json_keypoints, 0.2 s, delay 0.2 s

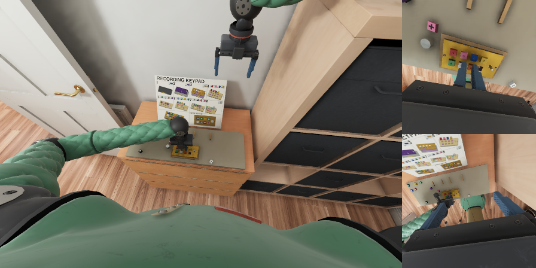R 637 -61 461, 0 0 -100, 0 -100 0, 110. L 504 142 63, 0 -1 -100, 2 -100 0, 13. Camera 133 8 803, 54 5 -84, 10 -100 0
{"right": {"points": [637.3, -61.1, 580.8, 637.0, 3.8, 460.8, 637.0, -126.2, 460.9]}, "left": {"points": [505.0, 142.1, 182.5, 504.7, 125.2, 62.6, 504.1, 157.9, 62.4]}}

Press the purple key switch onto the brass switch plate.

{"right": {"points": [637.5, -60.6, 580.5, 637.3, 4.4, 460.5, 637.3, -125.6, 460.5]}, "left": {"points": [565.2, 227.3, 190.2, 570.4, 211.9, 70.2, 559.4, 242.7, 70.2]}}
